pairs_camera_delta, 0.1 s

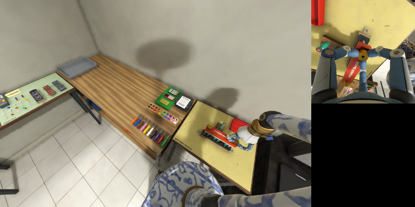R 468 226 608, 0 64 77, -67 57 -47, 21, tips 0 -19 132, 16 10 132, -15 8 132. Base. Camera 1504, 0 -63 -77

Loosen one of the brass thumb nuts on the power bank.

position x=+0 y=+0 z=+0 rotation rx=+0.0 ry=-0.3 rz=-0.4 grip=-2 thumb thumb_x=+0 thumb_y=+0 thumb_z=+0 index index_x=-1 index_y=+0 index_z=-1 middle middle_x=+0 middle_y=+0 middle_z=-1 | base forward=+0 left=+0 turn_left=+0.0
